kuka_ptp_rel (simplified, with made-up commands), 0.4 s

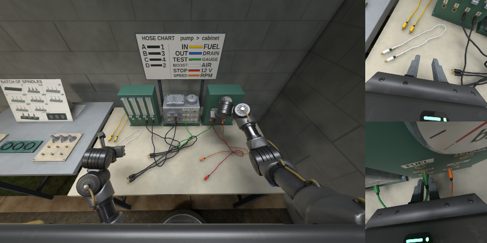R joints 42 12 -18 72 -57 -71 71, 701 -215 112, 51 1 -86, 2 -100 0, 13. L joints -1 -10 26 134 -31 -90 11, 451 343 140, 62 18 -77, 18 -98 -8, 31. Torso joints 873. Base. Head 0 48. Camera 128 1 718, 67 0 -74, 0 -100 0

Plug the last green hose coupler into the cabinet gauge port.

R: PTP_REL {A1 2.49, A2 0.51, A3 -4.14, A4 -4.67, A5 6.19, A6 3.69, A7 -2.95}
R: GRIP(0.0)
L: PTP_REL {A1 0.27, A2 0.65, A3 -0.36, A4 -0.63, A5 -0.84, A6 -0.05, A7 1.43}
SET_base({forward -0.3, left 0.0, turn_left -0.04})
